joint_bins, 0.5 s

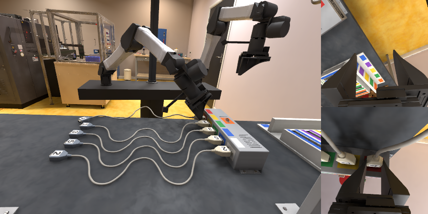R joints 42 57 63 23 63 -33, 463 141 42, 9 69 -72, -99 11 -3, 30. L joints -15 16 79 84 91 44, 372 356 226, 1 2 -100, -86 51 0, 75. Camera 991 -138 300, -91 19 -37, 18 98 6

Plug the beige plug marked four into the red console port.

128 128 128 131 130 128 160 128 128 128 128 128 128 255
